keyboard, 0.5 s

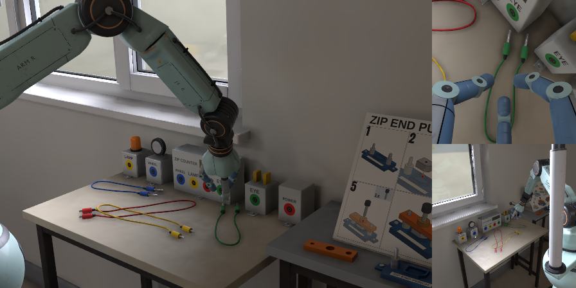R -3 553 1357, 0 88 47, 95 15 -28, 28, tips 0 -22 147, 19 11 147, -19 11 147. Base. Camera 653, -1 30 95, 100 3 0

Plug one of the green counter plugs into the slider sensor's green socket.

> d22 f39 w35 i5 e31 j14
